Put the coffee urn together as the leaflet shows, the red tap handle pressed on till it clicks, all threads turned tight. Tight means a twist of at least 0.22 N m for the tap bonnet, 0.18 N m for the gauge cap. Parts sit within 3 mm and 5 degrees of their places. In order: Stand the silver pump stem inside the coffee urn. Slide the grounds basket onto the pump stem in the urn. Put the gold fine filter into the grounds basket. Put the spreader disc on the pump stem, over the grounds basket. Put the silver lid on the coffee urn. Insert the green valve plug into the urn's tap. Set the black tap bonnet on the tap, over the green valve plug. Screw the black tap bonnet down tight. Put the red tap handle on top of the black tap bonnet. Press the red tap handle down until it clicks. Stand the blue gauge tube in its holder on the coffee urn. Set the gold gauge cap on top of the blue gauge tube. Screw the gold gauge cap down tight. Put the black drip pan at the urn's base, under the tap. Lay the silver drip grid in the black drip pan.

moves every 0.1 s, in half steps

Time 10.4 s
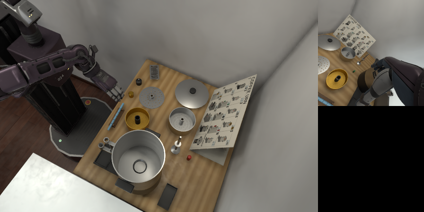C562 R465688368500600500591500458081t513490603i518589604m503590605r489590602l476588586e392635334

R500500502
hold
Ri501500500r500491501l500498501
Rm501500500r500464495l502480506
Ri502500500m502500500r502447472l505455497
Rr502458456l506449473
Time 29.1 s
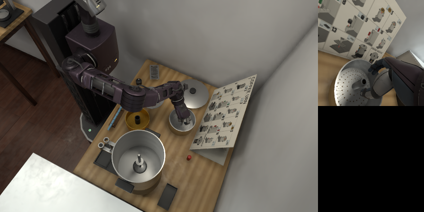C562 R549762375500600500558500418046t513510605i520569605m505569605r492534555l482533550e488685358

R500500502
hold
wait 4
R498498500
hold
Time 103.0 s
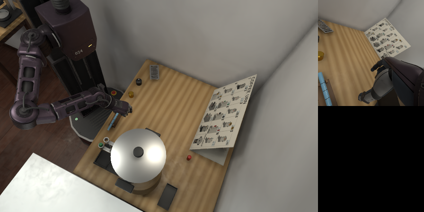C562 R473745374500600500600500508042t513502604i513577605m505537562r492534555l482533550e397681335

R539536604500462500500
R535536606502462500500
R531534604502464500500
R529534604500464498500
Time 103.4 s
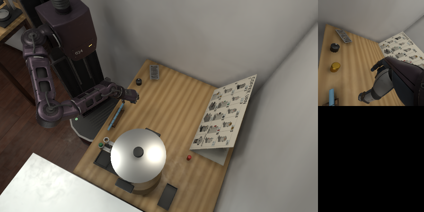C562 R480752395500600500594500533042t513502604i513577605m505537562r492534555l482533550e414687340

R525536609500462498500e583526543
R521534611500462500500
R517534611500462500500
R513534611500464500500
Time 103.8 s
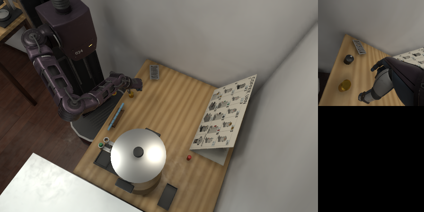C562 R484759417500600500582500557042t513502604i513577605m505537562r492534555l482533550e431693350

R511534610500464500500
R508534604500466500500
R505530584500472500500
R502524558500482498500
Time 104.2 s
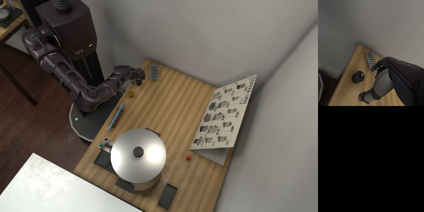C562 R486766437500600499567501574042t513502604i513577605m505537562r492534555l482533550e443697363

R500516532502490498500e507524522
R499508514502494500500e497522508
Re492518500
hold
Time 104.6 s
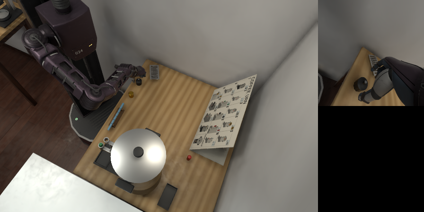C562 R486768441500600500563500578042t513502604i513577605m505537562r492534555l482533550e444701366

hold
R500500502
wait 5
R498500500
hold
